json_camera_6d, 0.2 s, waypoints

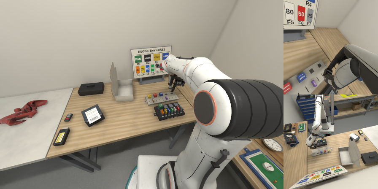R 258 -55 785, 1 73 69, 77 -44 46, 10, tips 21 42 176, 22 84 178, 10 64 90, -14 60 80, -31 59 72. Base. Camera 641, 0 -72 -69
{"arm": {"position": [0.258, -0.055, 0.785], "rotation": [-0.639, -0.523, 0.564, 0.769, -0.444, 0.460], "gripper": 0.010, "thumb": [0.021, 0.042, 0.176], "index": [0.022, 0.084, 0.178], "middle": [0.010, 0.064, 0.090], "ring": [-0.014, 0.060, 0.080], "little": [-0.031, 0.059, 0.072]}, "base": [0.000, 0.000, 0.000]}

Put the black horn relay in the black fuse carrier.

{"arm": {"position": [0.226, -0.014, 0.744], "rotation": [-0.929, -0.253, 0.269, 0.369, -0.639, 0.675], "gripper": 0.000, "thumb": [0.026, 0.086, 0.158], "index": [0.031, 0.043, 0.157], "middle": [0.010, 0.064, 0.089], "ring": [-0.014, 0.061, 0.080], "little": [-0.030, 0.058, 0.074]}, "base": [0.000, 0.000, 0.000]}
